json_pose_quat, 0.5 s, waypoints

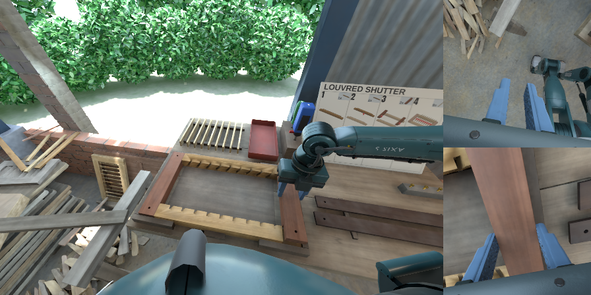R 338 -257 60, -4 1 -100, -33 -94 0, 50. L 260 385 204, 0 0 -100, 0 -100 0, 20. Base. Head -9 43. Camera 111 -13 494, 72 -11 -68, -15 -99 0
{"right": {"position": [0.338, -0.257, 0.060], "rotation": [0.003, -0.986, 0.167, 0.019], "gripper": 0.050}, "left": {"position": [0.260, 0.385, 0.204], "rotation": [0.002, 1.000, 0.000, -0.002], "gripper": 0.020}, "base": [0.000, 0.000, 0.000], "head": [-0.152, 0.751]}

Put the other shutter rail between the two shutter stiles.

{"right": {"position": [0.338, -0.257, 0.045], "rotation": [0.003, -0.986, 0.167, 0.014], "gripper": 0.040}, "left": {"position": [0.260, 0.386, 0.204]}}
